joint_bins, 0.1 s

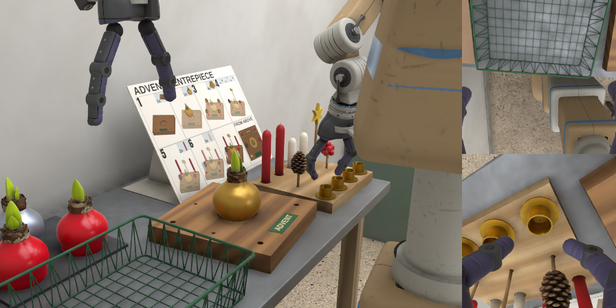R joints 81 52 -124 127 -63 -43 109, 271 -360 86, 20 -15 -97, 62 79 1, 46, tips 0 -32 146, 0 31 147. L joints 125 19 -114 106 -69 28 -95, 372 171 337, 0 0 -100, 0 -100 0, 126, tips 0 75 146, 0 -74 147. Torso joints 619. Base. Camera -11 650 464, 44 -84 -31, -89 -46 0

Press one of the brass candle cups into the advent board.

126 128 128 126 131 127 125 75 128 130 128 128 126 128 128 128 128 128 128 128 128 255 128 128 128 128 128 128 128 128 128 128
